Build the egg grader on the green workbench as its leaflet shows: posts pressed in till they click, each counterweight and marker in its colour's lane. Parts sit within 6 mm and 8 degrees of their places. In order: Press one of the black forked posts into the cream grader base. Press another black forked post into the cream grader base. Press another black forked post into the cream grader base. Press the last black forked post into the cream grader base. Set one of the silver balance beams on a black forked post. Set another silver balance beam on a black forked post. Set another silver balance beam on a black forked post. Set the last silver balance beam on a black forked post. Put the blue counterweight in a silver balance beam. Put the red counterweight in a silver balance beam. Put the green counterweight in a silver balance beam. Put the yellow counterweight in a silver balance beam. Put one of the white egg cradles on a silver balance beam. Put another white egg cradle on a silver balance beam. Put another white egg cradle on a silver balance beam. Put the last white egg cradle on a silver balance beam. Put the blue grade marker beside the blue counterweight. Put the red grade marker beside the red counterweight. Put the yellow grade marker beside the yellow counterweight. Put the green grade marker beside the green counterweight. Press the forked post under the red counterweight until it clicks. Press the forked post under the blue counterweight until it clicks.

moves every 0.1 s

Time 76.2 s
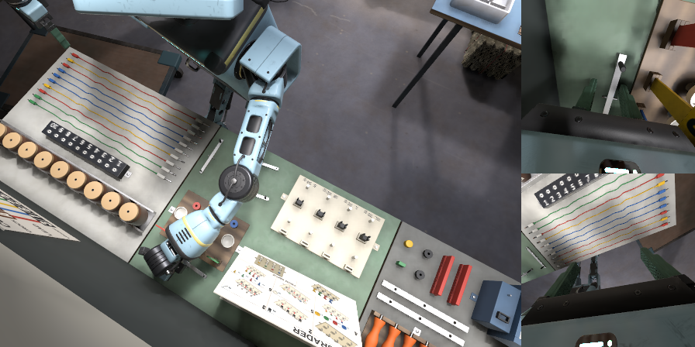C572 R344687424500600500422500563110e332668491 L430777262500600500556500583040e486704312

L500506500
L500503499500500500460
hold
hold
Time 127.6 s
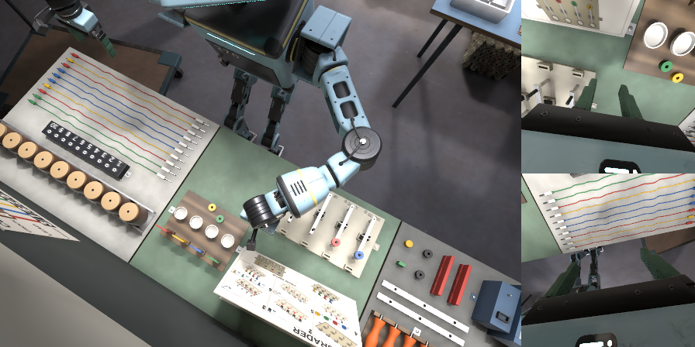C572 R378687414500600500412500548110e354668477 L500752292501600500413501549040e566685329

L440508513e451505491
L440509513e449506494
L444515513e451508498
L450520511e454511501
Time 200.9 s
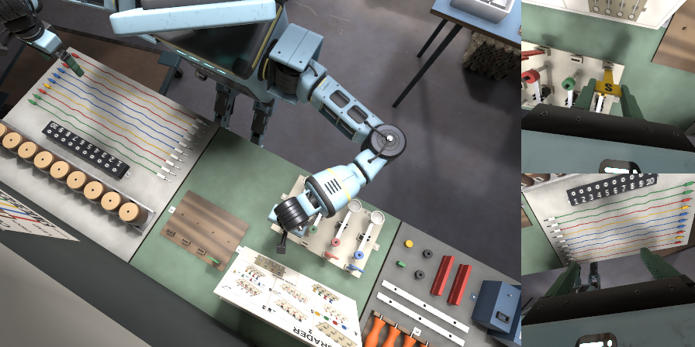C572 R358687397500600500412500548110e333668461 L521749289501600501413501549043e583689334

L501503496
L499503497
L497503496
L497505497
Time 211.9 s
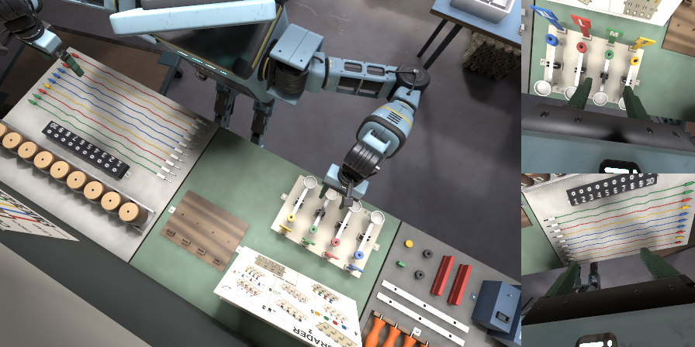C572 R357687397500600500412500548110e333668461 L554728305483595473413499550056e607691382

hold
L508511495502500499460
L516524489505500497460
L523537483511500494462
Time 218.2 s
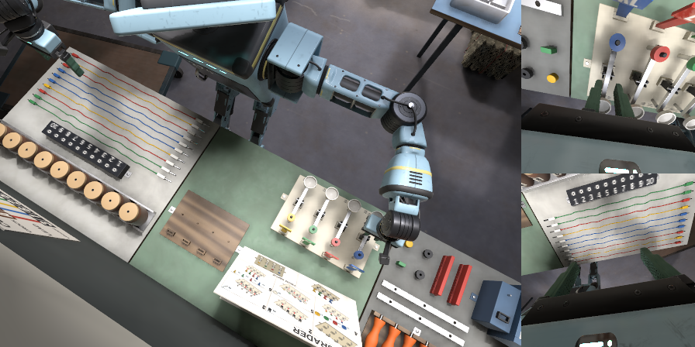C572 R357687397500600500412500548110e333668461 L590748282500600501413500550030e600689358

L501444509500500500534
L504450524
L507461539
L508476550
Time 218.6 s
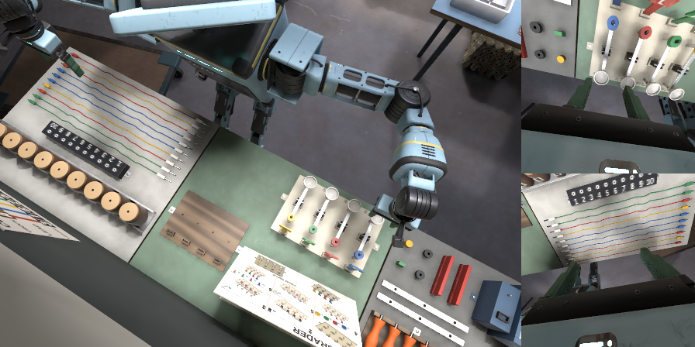C572 R357687397500600500412500548110e333668461 L592728294501600500413501550056e603689367

L508488552
L506494542
L504497530e505492530
L502499515
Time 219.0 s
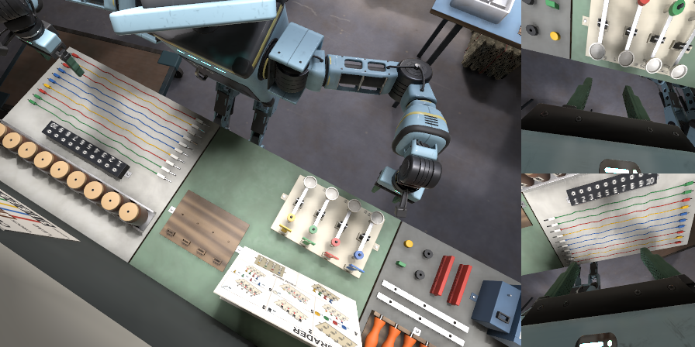C572 R358687397500600500412500548110e333668461 L594726309501600500413501550056e607688384

L501500505
hold
hold
hold
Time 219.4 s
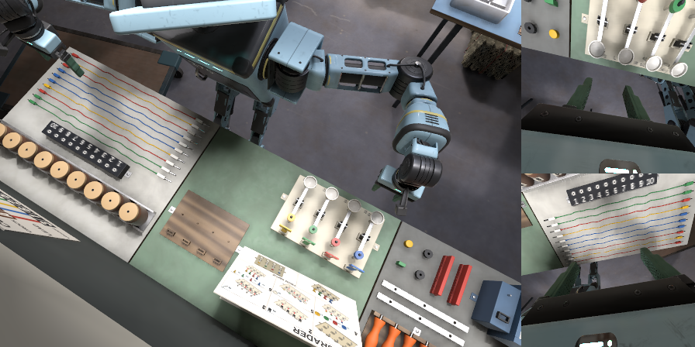C572 R358687397500600500412500548110e333667461 L594726311500600501413500550056e607687385

hold
hold
hold
hold
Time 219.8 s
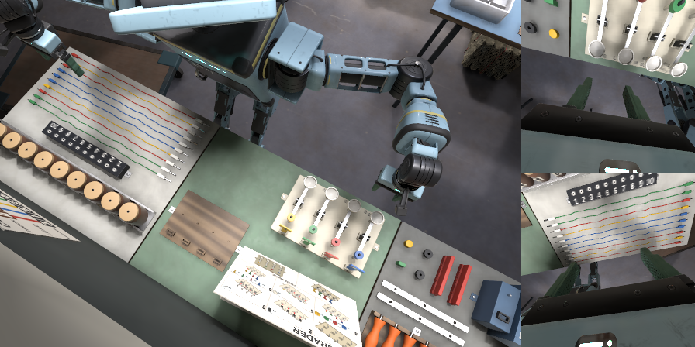C572 R358687397500600500412500548110e333667461 L594726311500600501413500550056e607687385

hold
hold
hold
hold
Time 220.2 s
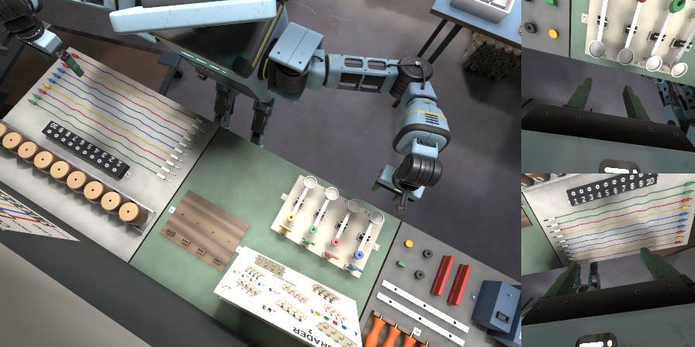C572 R358687397500600500412500548110e333667461 L594726311500600501413500550056e607687385

done
